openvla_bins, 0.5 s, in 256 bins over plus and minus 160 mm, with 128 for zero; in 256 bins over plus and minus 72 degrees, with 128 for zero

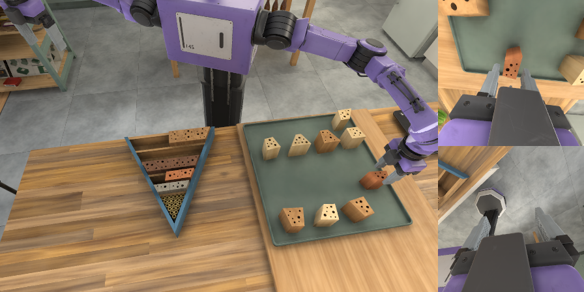R -521 -313 739, 0 56 83, -96 -24 17, 94. L 510 83 755, 1 56 83, -8 -83 56, 45. Base. Camera 787, 0 -56 -83

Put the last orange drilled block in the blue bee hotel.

128 128 128 128 128 128 255 128 132 134 128 128 128 14 128 128 128
